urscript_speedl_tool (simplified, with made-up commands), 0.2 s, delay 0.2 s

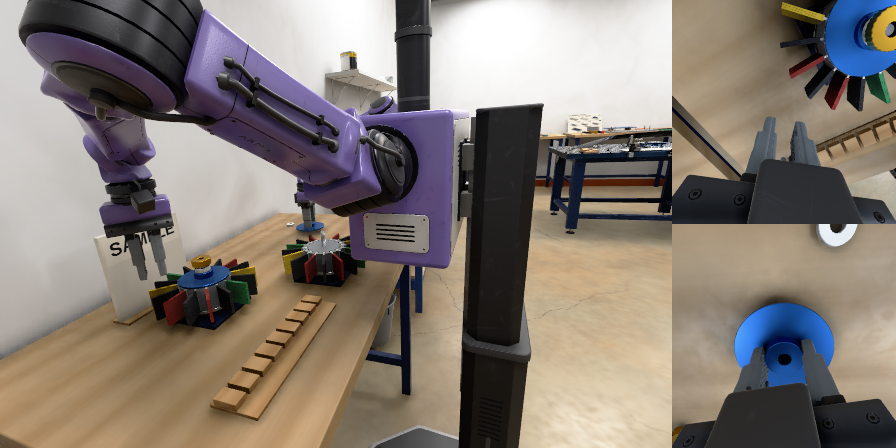R -125 346 1201, 0 100 0, 23 0 97, 38. L -334 214 522, 0 100 0, 88 0 47, 19. Base. Camera 1231, -2 29 96, 100 7 0

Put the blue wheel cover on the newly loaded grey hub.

right: speedl(in_tool([-0.085, -0.257, -0.106, 0.00, -0.02, -0.54]), a=5)
right: rq_move(178)
left: speedl(in_tool([0.000, 0.000, 0.000, 0.00, 0.00, 0.00]), a=5)
left: rq_move(204)
set_base([0.000, 0.000, 0.00])
